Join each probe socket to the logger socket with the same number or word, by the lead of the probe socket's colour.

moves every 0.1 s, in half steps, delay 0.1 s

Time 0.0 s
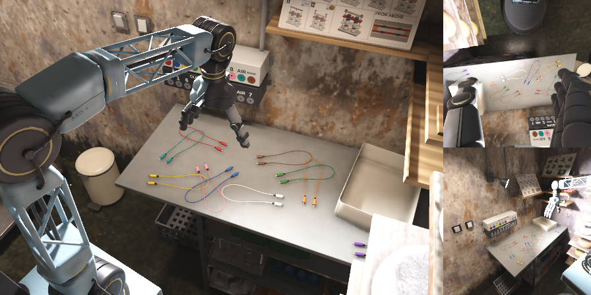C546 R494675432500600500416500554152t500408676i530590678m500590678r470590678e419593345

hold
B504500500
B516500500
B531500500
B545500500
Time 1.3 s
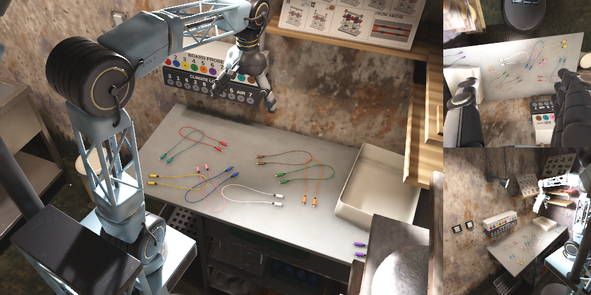C546 R517675469500600499416500553152t500408676i530590678m500590678r470590678e441593381

hold
hold
hold
hold
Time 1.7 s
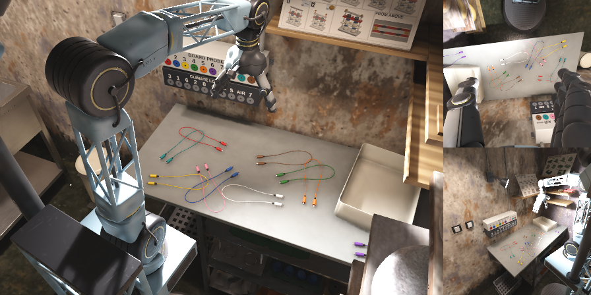C546 R517675468500600500416500553152t500408676i530590678m500590678r470590678e442593381

hold
Ri500502499r500502499
Ri500511495r500511495
Ri500517491r500517491
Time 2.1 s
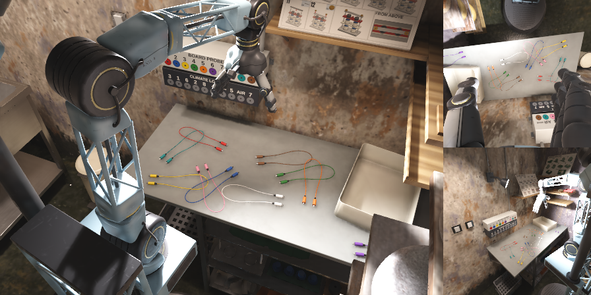C546 R517675468500600500416500553152t500408676i530591678m500590678r470591678e442593381

Ri500523487r500523487
Ri500521487r500521487
Ri500519487r500519487
Ri500512491r500512491
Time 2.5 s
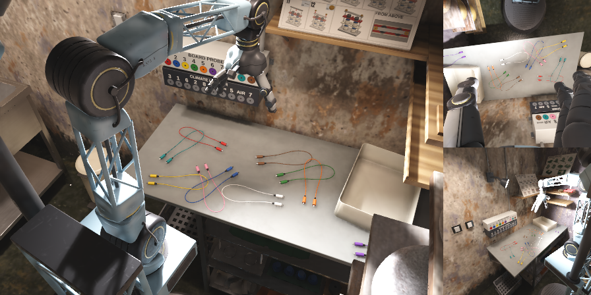C546 R517675468500600500416500553152t500407676i530616664m500590678r470616664e442593381

hold
hold
R487504516506498498500t500504500m500497500
R473510534510498494500t500507500m500493500
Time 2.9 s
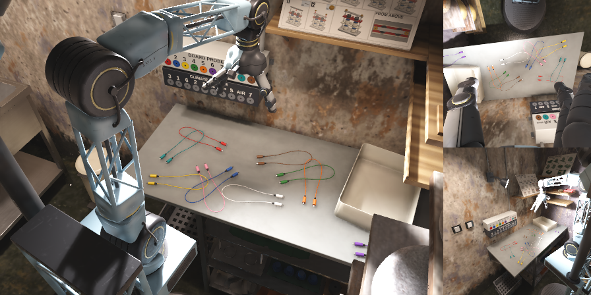C546 R517675469500600500415500553152t500407676i530624658m500590678r470624658e442593381

R453516557515496490500t500510500m500490500
R439522575521494488500t500510500m500490500
R429526592526494485500t500510499m500490499
R422528597530494484500t500508499m500490499
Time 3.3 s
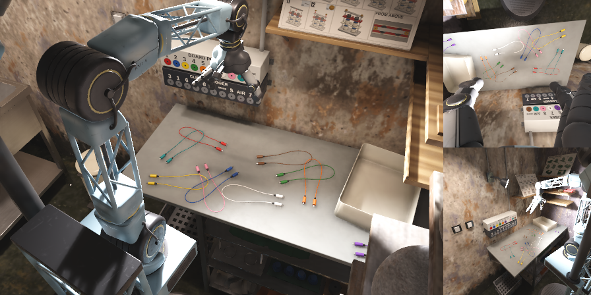C546 R507679482507599512414500551137t500418676i530624658m500578679r470624658e439593378

R419528600532492483500t500507500m500489500
R419528600532492483500t500506500m500489500
R421530601533492485500t500507500m500489500
R420530602533492485500t500507500m500489500
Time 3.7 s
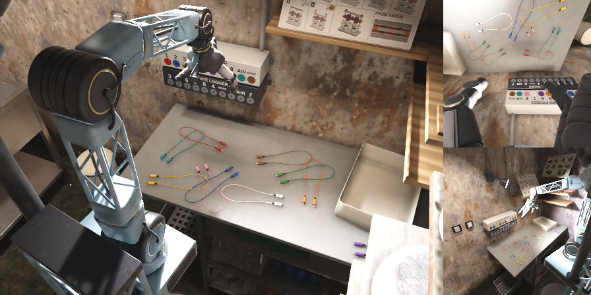C546 R491685503518593532412501547116t500427676i530624658m500565678r470624658e437593376

R421530600531492486500t500508500m500489500
R422528597531492486500t500508500m500488500
R431526587530494488500t500509499m500488498
R441522575526494490500t500509499m500488493
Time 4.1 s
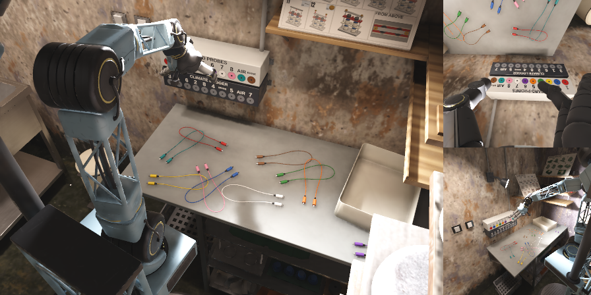C546 R475691524525582552410501543094t500435676i530624658m500552678r470624658e437593381

R455516556520494492500t500509499m500488488
R467512541515496494500t500509500m500489485
R483506522t500510500m500490488
R494502507t500510498m500490494
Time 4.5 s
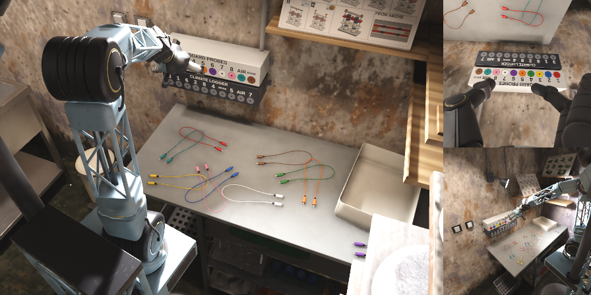C546 R466694535527574562408500540069t500444675i530624658m500536664r470624658e438594387

Rt500511493m500490498
Rt500512487m500494499
Rt500511484m500494499
Rt500511488m500496500
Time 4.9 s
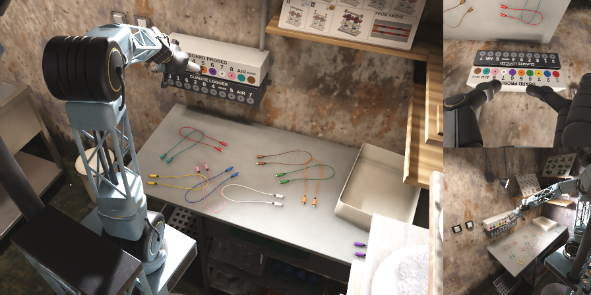C546 R466694536527573562408500540045t500459667i530624658m500526660r470624658e438594388

Rt500509493
Rt500507498m500498500
Rt500506500
Rt500505501
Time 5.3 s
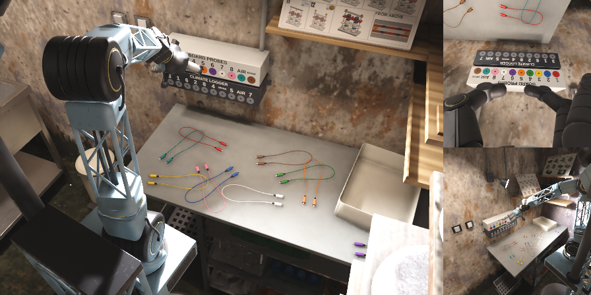C546 R466694536527573562408500540031t500469657i530624658m500523660r470624658e438594388

R500504500498502501500t500502501m500499500
R504514499494510500500t500504499i500499501m500494498r500499501
R508530499490522502500t500501500i500501499m500499500r500501499
R513550499483536505500m500499499
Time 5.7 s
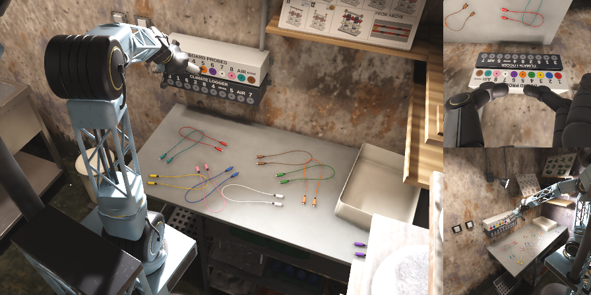C546 R467696535530575559410501544024t500473658i530624658m500520659r470624658e438594389

R516572498477546507500t500502501m500503501
R520592496474556510500t500502500
R525608492477566513500
R529620491481570516500
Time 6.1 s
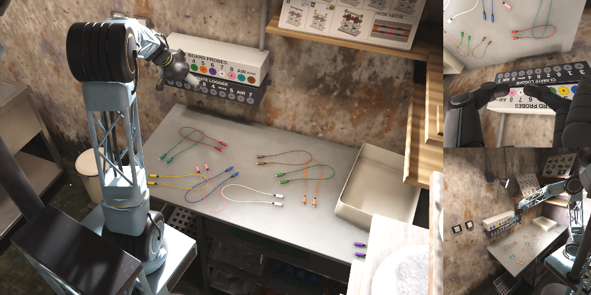C546 R471712534541585533431505573024t500474658i530623658m500522660r470623658e441597406

R533630491483570517500
R536634493488570520500
R536634494493570520500
R539632496498568522500
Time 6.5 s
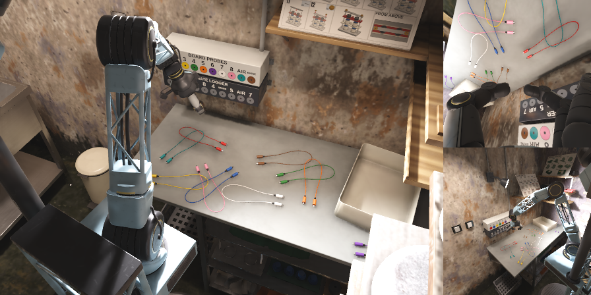C546 R477740531539592502475508597024t500475658i530623658m500522660r470623658e446606433

R542630503502568523500
R551626515509568522500
R553616531515566522500
R558600544520562518500
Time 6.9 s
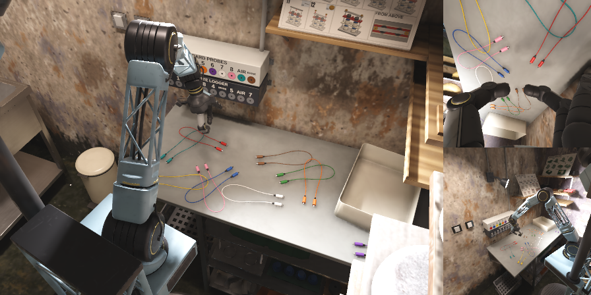C546 R486767533522597489524506597024t500475658i530623658m500522660r470623658e456620453

R556582549520556514500
R545566545519544510500
R532552533515530505500
R517544517510514503500
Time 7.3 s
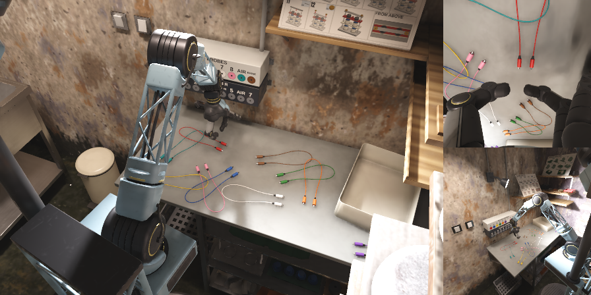C546 R496784542510599495558499581024t500475658i530623658m500522660r470623658e467633465

R505534507
R501520502
R498504501502500499500
hold
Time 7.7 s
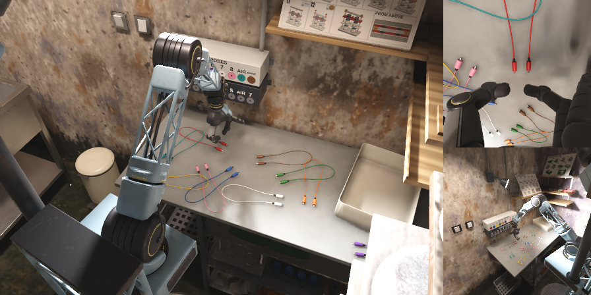C546 R498790543509600497561497579024t500475658i530623658m500522660r470623658e469637468

hold
hold
R484516508503496503500
R466534518505492507500
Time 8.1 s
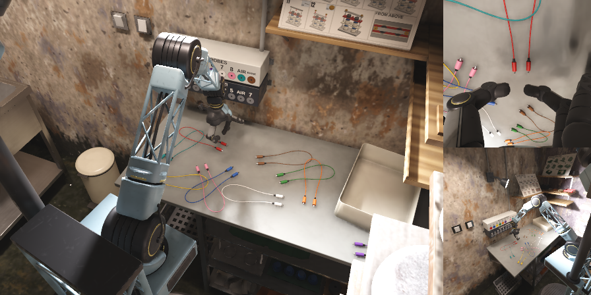C546 R497790544509600497561497579024t500475658i530623658m500522660r470623658e469637468

R457558523506490510500
R461570522506490510500
R477580511505492507500
R494578502
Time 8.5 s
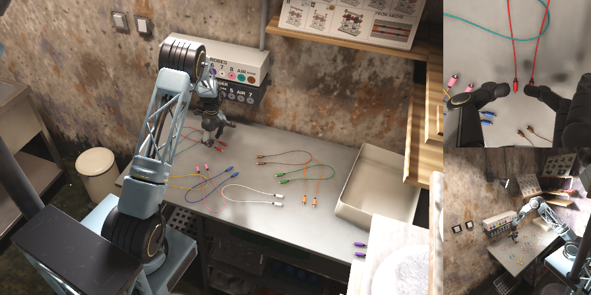C546 R489802548502600501556497583024t500475658i530623658m500522660r470623658e472643473

R512556491
R524528484
R526506484
R520502486
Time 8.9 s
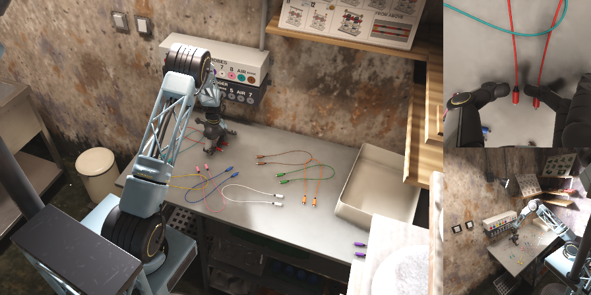C546 R492812546502600502555497583024t500475658i530623658m500522660r470623658e475650477

R510510494
R505516496
hold
Rt500499502
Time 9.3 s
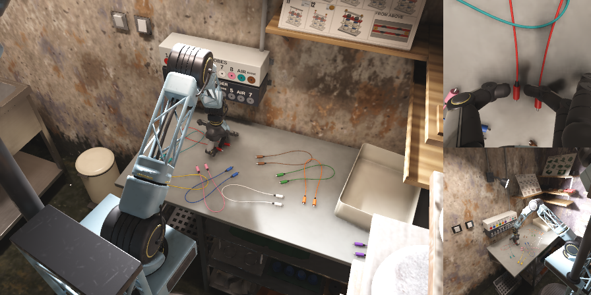C546 R493813545502600503555497583023t500476656i530623658m500522659r470623658e477650476

Rt500499503
hold
Rt500498504
R504508500m500501502
R504504500t500499503m500500501
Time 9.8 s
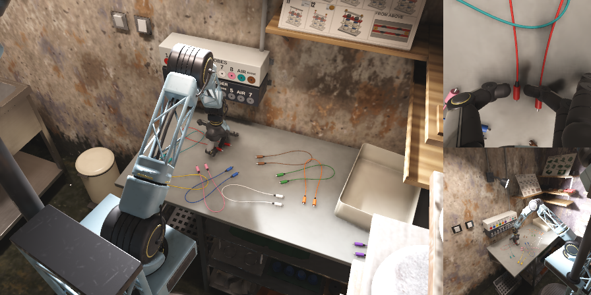C546 R493813545502600502555497583022t500476656i530623658m500522659r470623658e477651476

R504504499t500503502m500496501
R502504499t500504501m500495500
Rt500504501m500495500
Rt500503501m500495500
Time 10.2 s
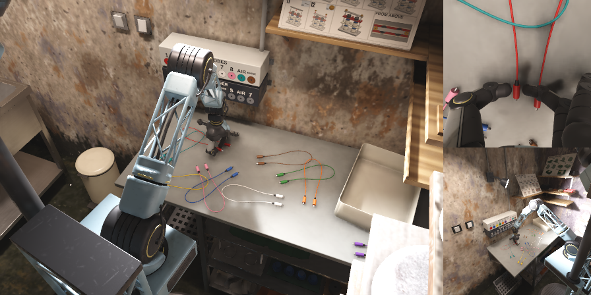C546 R493812545502600502555497583017t500478657i530623658m500519660r470623658e477650476

Rt500503501m500495500
Rm500495500
Rt500503500m500495500
Rt500501499i500501499m500495498r500501499
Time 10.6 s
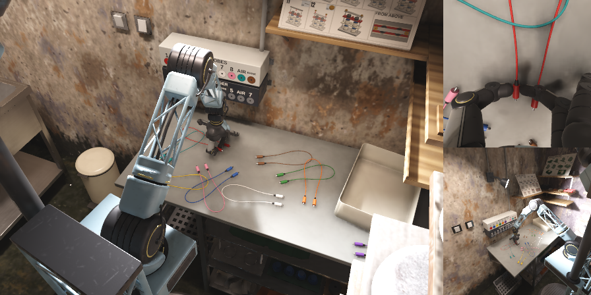C546 R493812545502600502555497583010t500481658i530623658m500514660r470623658e477650476

Rt500508495i500498502m500485490r500498502
Rt500515491i500494505m500475482r500494505
Rt500517490i500491507m500474481r500491507
Rt500517490i500491507m500474482r500491507
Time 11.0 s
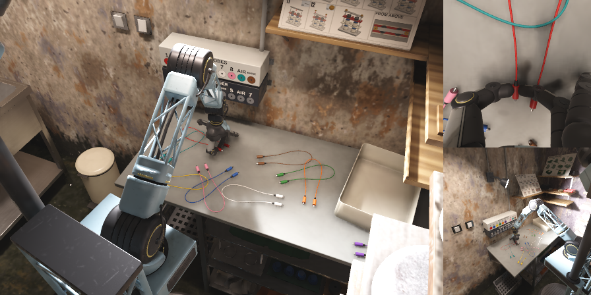C546 R493813545502600503555497583005t500482656i530619662m500511658r470619662e477650476

Rt500517490i500493505m500474483r500493505
Ri500495503r500495503
Ri500496503r500496503
hold
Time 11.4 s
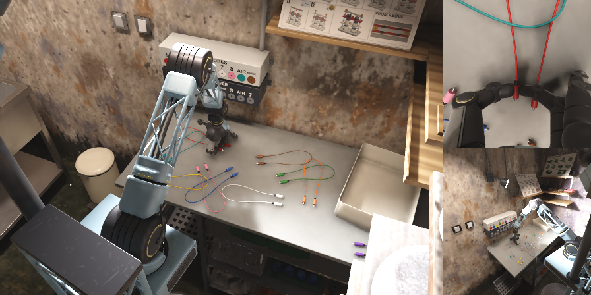C546 R494812545503600504555495583005t500483657i530611668m500511659r470611668e476650476

hold
R496498495497502503500
R495486493
R490476491496506501500
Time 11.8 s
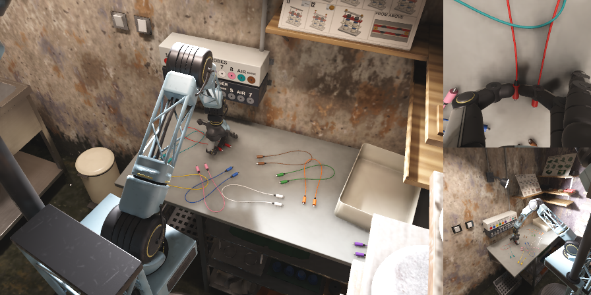C546 R493812545502600504556495583005t500483657i530610669m500511659r470611669e476649475

R482470488498512501500
R460468475498526501500
R440468461498538501500
R423482451500548500500
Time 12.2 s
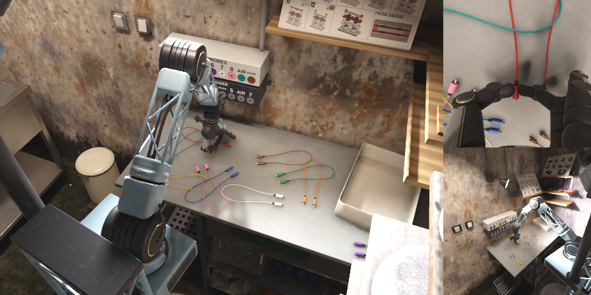C546 R488806541502600502567497575005t500483657i530609669m500511659r470609670e472644473

R418496448500552500500
R425512452498548501500i500499501m500473482r500499501
R439520459498538501500
R459524471498526501500
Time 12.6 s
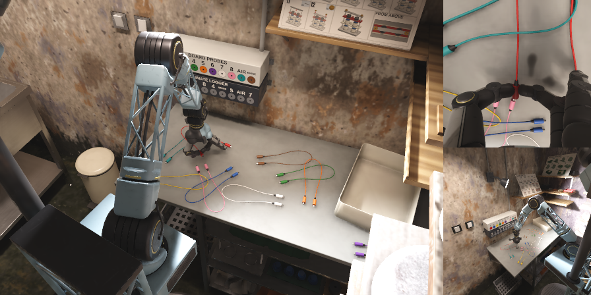C546 R472805531503600502588497547005t500483657i530608670m500511659r470608670e456637471

R476524483500514500500
R489522494500506500500
R494522496500504500500
R497514499
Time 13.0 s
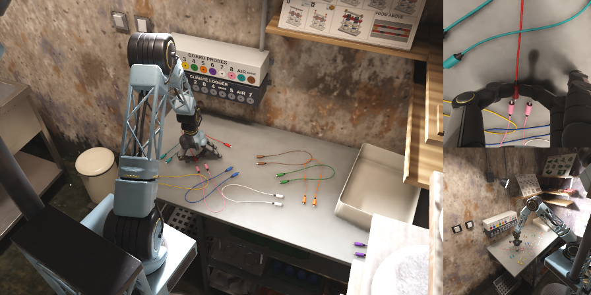C546 R467810527503600501592497538005t500483657i530608670m500511659r470608670e451638474

hold
hold
hold
Rt500514492m500478486
Rt500505497m500491495
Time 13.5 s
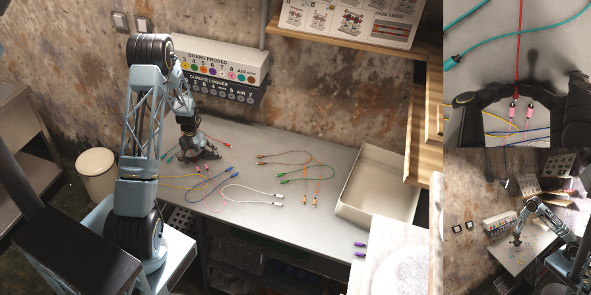C546 R467811527504600502593496537005t500483657i530609670m500511659r470609670e449639475

Rt500499500i500499500m500499500r500499500
Ri500499500m500500499r500501500
Rt500499500i500501500m500500499
Ri500498501m500500499r500498501
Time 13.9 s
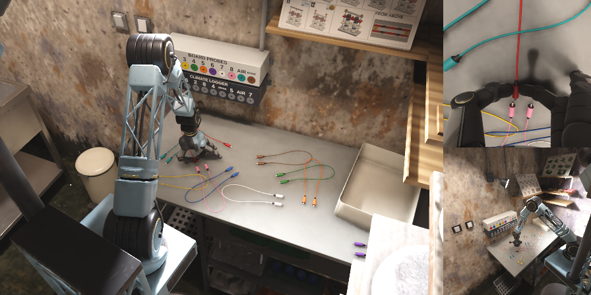C546 R467811527504600502593496537008t500481657i530609669m500513660r470610669e449639475

Rt500498499i500499501m500502499r500498501
Rt500493500i500501500m500508500r500501499
Rt500490500i500507495m500511500r500507495
Rt500493501i500509493m500508501r500512491
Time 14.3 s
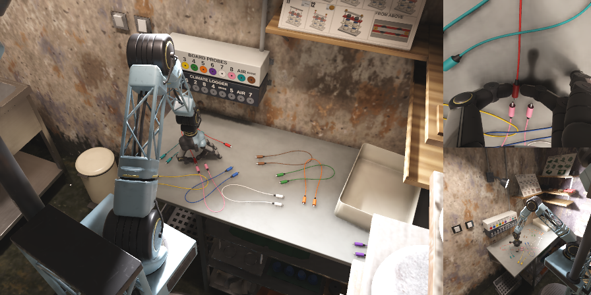C546 R467811527504600501593496537016t500478657i530610669m500517659r470610668e450639475

Rt500498501i500516487r500515488
Rt500502500i500511491r500510492
Rt500502500r500505496
Ri500501499
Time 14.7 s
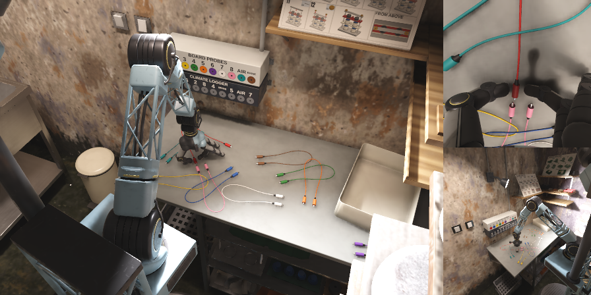C546 R467812527503600501593497537025t500475657i530625657m500523660r470625657e450640475

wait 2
R500478500
R503458497
R521446488496494501500
R544448474491486505500
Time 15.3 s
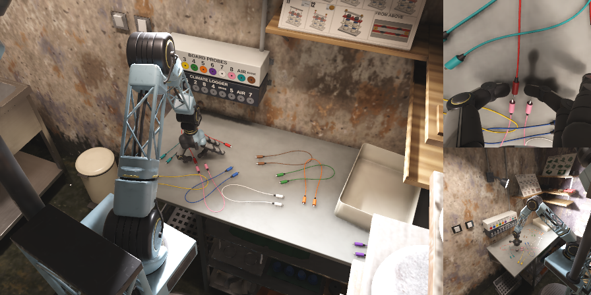C546 R467807527503600501593497537025t500475657i530624657m500523660r470625657e450637472

R576456458488478507500
R602462441486472508500
R612468430490470506500
R612472429494470507500
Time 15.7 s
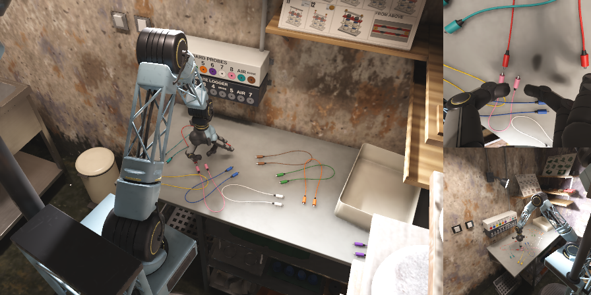C546 R481798519500600494586503550025t500475657i530625657m500523660r470625657e462631464

R610474425495472504500
R610474425497472503500
R610478425498472501500
R610478425500472500500e564484439
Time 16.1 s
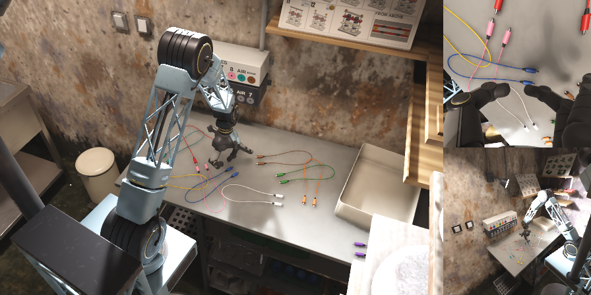C546 R504792503498600491573508567025t500475657i530625657m500523660r470625657e478626453

R608480424500474500500
R609482421500474500500
R607484422501474497500
R609486421502474495500
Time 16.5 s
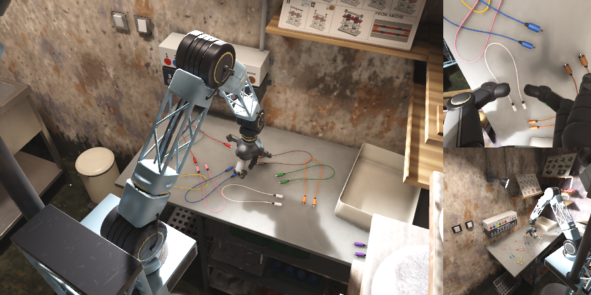C546 R527788487499600491558508581025t500475657i530625657m500523660r470625657e491623439

R608490419504476494500
R604494421507476491500
R585500432508480488500
R561504448509486490500
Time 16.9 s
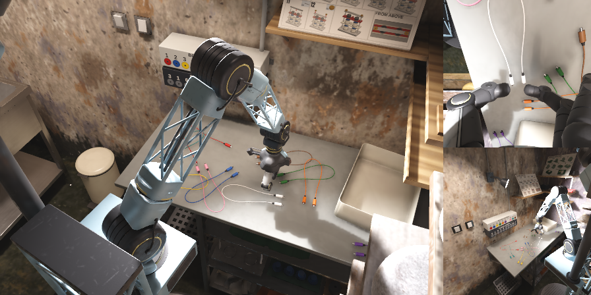C546 R549786471504600495542503591025t500475657i530625657m500523660r470625657e501622426

R532516472506494493500
R513528490
R500522500499500498500
hold
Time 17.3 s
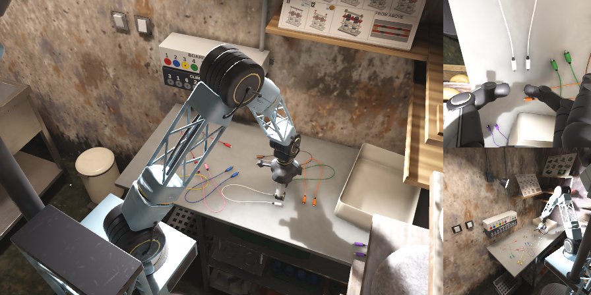C546 R558789464509600500536497593025t500475657i530625657m500523660r470625657e505623422

R498500501
hold
hold
hold
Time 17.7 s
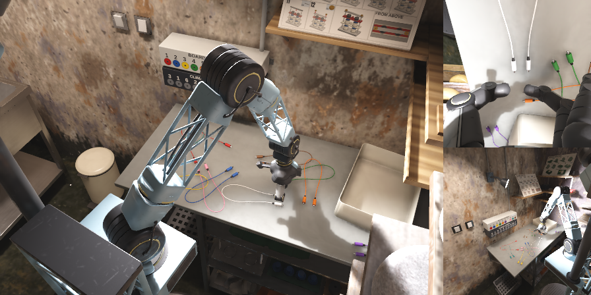C546 R558790464509600500536497593025t500475657i530625657m500523660r470625657e505623423

R472508505501494504500
R443520509503488507500
R427536511504486509500
R432548512504486509500
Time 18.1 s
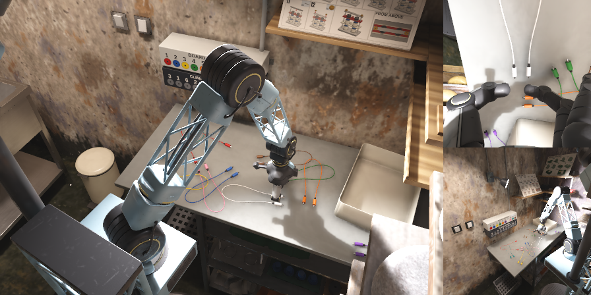C546 R552792465507600501533497594025t500475657i530625657m500523660r470625657e506623423

R451566511503490507500
R474576504502494506500
R509568496
R539550489
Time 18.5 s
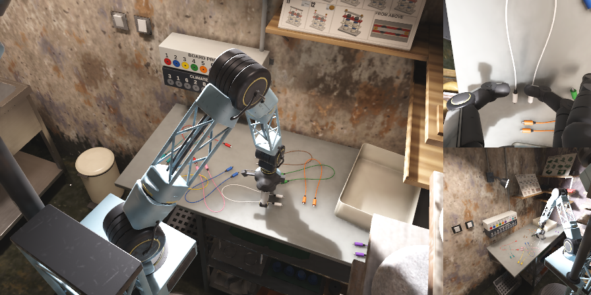C546 R541805467501600503526497597025t500475657i530625657m500523660r470625657e511630427

R549526487
R542510488
R531500492
R523500493
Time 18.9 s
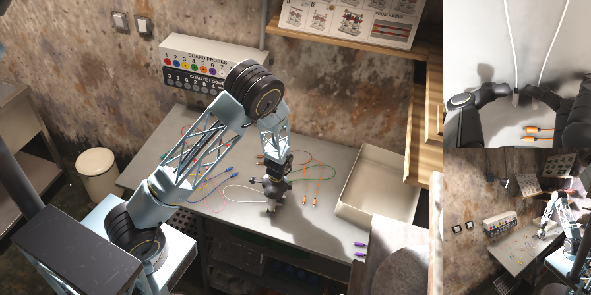C546 R549812465501600503525497597025t500475657i530625657m500523660r470625657e519637426

R514502497
R504504499r500499501
R500504500t500500501r500499500
Rt500501501m500498500
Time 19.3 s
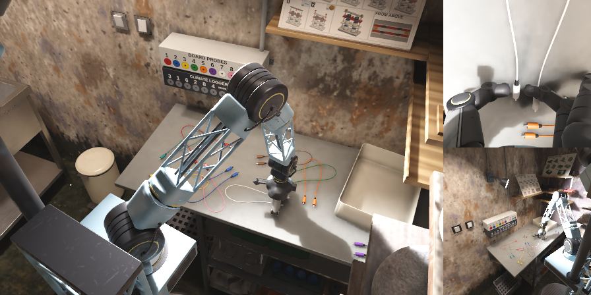C546 R552812464501600503525496597025t500475657i530625657m500523660r470625657e521637425

Rt500504501m500495500
Rr500501499
Rt500504501m500495500
Rt500503501m500495500
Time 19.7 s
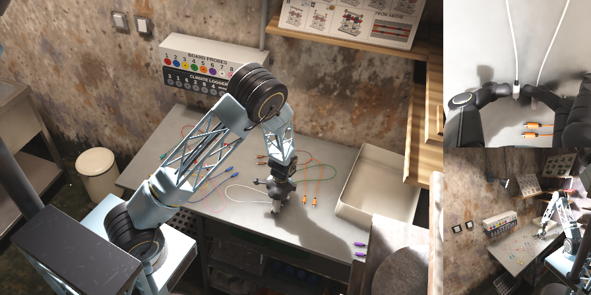C546 R553812464501600504525496597019t500478657i530625657m500520660r470623659e521637425

Rt500503501m500495500
Rm500495500
Rt500503500m500495500
Rt500499500m500499499
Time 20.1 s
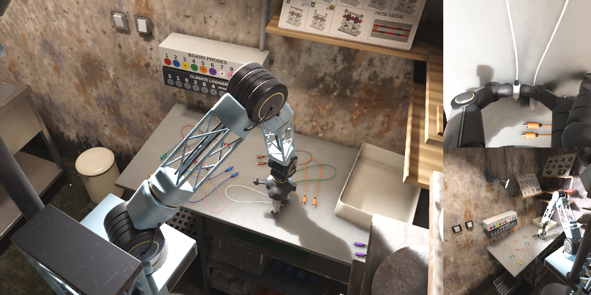C546 R553812464501600504525496597010t500481658i530625657m500514660r470623658e521637425

Rt500506497i500498502m500488494r500499500
Rt500513493i500494505m500478486r500496503
Rt500518489i500493506m500471479r500493506
Rt500518489i500492506m500472480r500490508
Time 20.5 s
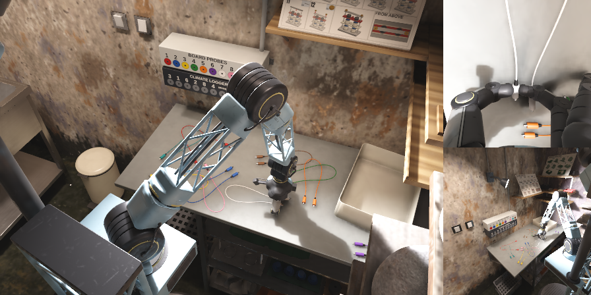C546 R553812464501600504525496597006t500482657i530623659m500511659r470622659e521637425

Ri500492506r500489508
Rt500518490i500492506r500489509
Ri500492505r500489508
Ri500492505
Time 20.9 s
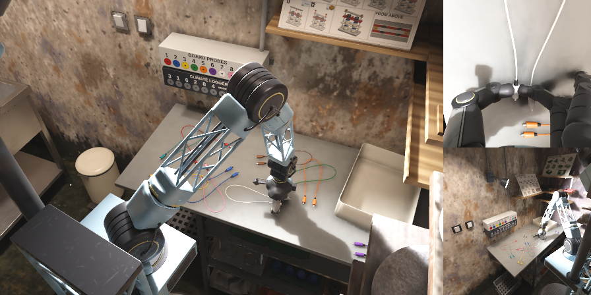C546 R553812464502600505525495597004t500483657i530613666m500511659r470614666e521637425

hold
Rt500518489i500492505m500472480r500493505
hold
R499502498
